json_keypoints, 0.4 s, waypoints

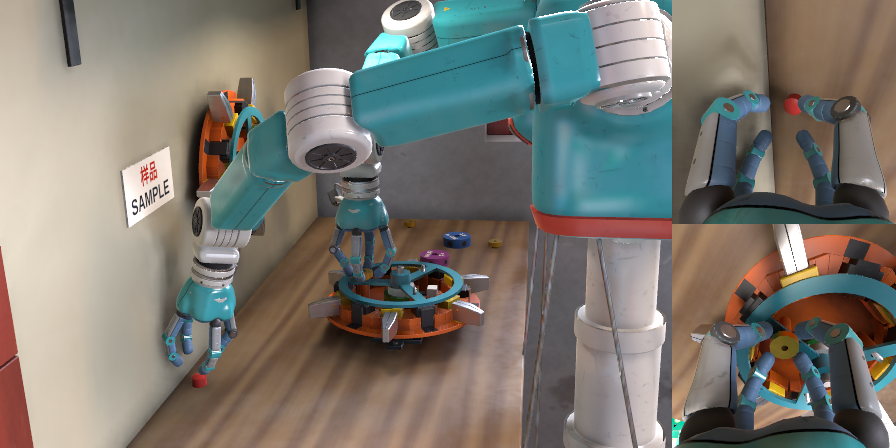R 398 -84 101, 0 1 -100, -100 3 0, 33, tips 0 -23 123, 23 0 123, 0 23 123, -23 0 123. L 599 157 46, 27 0 -96, -66 -73 -19, 40, tips 0 27 123, 27 0 124, 0 -27 123, -27 0 124. Base. Camera 98 1233 592, 24 -93 -29, -97 -24 -5
{"right": {"points": [398.4, -84.4, 221.2, 424.4, -84.6, 101.1, 371.5, -82.8, 101.2], "thumb": [0.0, -23.4, 122.8], "index": [22.8, 0.0, 123.0], "middle": [0.0, 23.0, 123.1], "ring": [-22.7, 0.0, 122.8]}, "left": {"points": [566.0, 157.7, 161.8, 579.1, 135.6, 40.8, 618.7, 179.3, 52.0], "thumb": [0.0, 26.8, 123.3], "index": [26.7, 0.0, 123.6], "middle": [0.0, -26.6, 123.4], "ring": [-27.1, 0.0, 123.5]}, "base": [0.0, 0.0, 0.000]}

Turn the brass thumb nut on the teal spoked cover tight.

{"right": {"points": [398.0, -83.9, 221.3, 411.8, -65.1, 101.4, 384.1, -101.9, 101.3], "thumb": [0.0, -19.9, 122.8], "index": [18.3, 0.0, 123.0], "middle": [0.0, 18.5, 123.1], "ring": [-19.2, 0.0, 122.8]}, "left": {"points": [566.1, 157.1, 161.7, 579.1, 135.1, 40.7, 618.8, 178.8, 51.9], "index": [27.5, 0.0, 123.6], "middle": [0.0, -26.8, 123.3], "ring": [-27.2, 0.0, 123.5]}, "base": [0.1, 0.0, 0.000]}
